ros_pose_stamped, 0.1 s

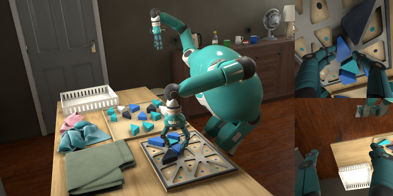R 299 -400 1093, 0 0 -100, 0 100 0, 126, tips 0 -75 146, 12 74 147, -12 74 147. L 431 538 805, 0 1 -100, 95 -32 0, 41, tips 0 30 145, 12 -28 147, -12 -28 146. Base. Camera 658 1480 1361, -12 -94 -33, -98 16 -9
right_pose: {position: {x: 0.2989, y: -0.4003, z: 1.0931}, orientation: {x: 0.001, y: 1.000, z: 0.000, w: 0.000}}
right_gripper: {position: 0.1261}
right_thumb: {thumb_x: 0.0000, thumb_y: -0.0749, thumb_z: 0.1456}
right_index: {index_x: 0.0115, index_y: 0.0737, index_z: 0.1467}
right_middle: {middle_x: -0.0115, middle_y: 0.0737, middle_z: 0.1467}
left_pose: {position: {x: 0.4305, y: 0.5383, z: 0.8055}, orientation: {x: -0.813, y: -0.582, z: -0.002, w: 0.001}}
left_gripper: {position: 0.0406}
left_thumb: {thumb_x: 0.0000, thumb_y: 0.0295, thumb_z: 0.1454}
left_index: {index_x: 0.0115, index_y: -0.0281, index_z: 0.1465}
left_middle: {middle_x: -0.0115, middle_y: -0.0282, middle_z: 0.1463}
base: {forward: 0.0000, left: 0.0000, turn_left: 0.000}

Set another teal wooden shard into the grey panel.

right_pose: {position: {x: 0.2988, y: -0.4003, z: 1.0931}, orientation: {x: 0.001, y: 1.000, z: 0.000, w: 0.000}}
right_index: {index_x: 0.0115, index_y: 0.0736, index_z: 0.1468}
right_middle: {middle_x: -0.0115, middle_y: 0.0736, middle_z: 0.1468}
left_pose: {position: {x: 0.4323, y: 0.5332, z: 0.8252}, orientation: {x: -0.812, y: -0.584, z: -0.002, w: 0.001}}
left_gripper: {position: 0.0509}
left_thumb: {thumb_x: 0.0000, thumb_y: 0.0343, thumb_z: 0.1454}
left_index: {index_x: 0.0115, index_y: -0.0333, index_z: 0.1465}
left_middle: {middle_x: -0.0115, middle_y: -0.0333, middle_z: 0.1463}
base: {forward: 0.0000, left: 0.0001, turn_left: 0.000}
